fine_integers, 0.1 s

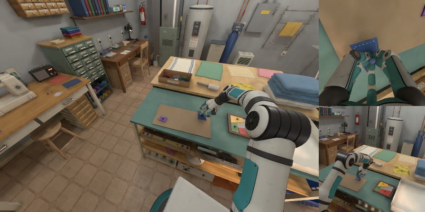R 651 241 71, -14 39 -91, 72 67 18, 10, tips 0 -13 146, 14 -4 146, 8 12 146, -8 9 147, -12 -4 146. Base. Camera 12 232 702, 59 38 -71, 54 -84 0
65115,24074,7121,-10835,-26041,-4532,1049,0,-1349,14597,1419,-434,14643,806,1163,14607,-756,944,14658,-1219,-390,14634,0,0,0

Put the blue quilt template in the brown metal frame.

65729,22666,8255,-12673,-25393,-4815,0,0,-134,13870,-387,159,13543,-269,-325,13447,410,-564,13431,653,189,13450,6,-6,0
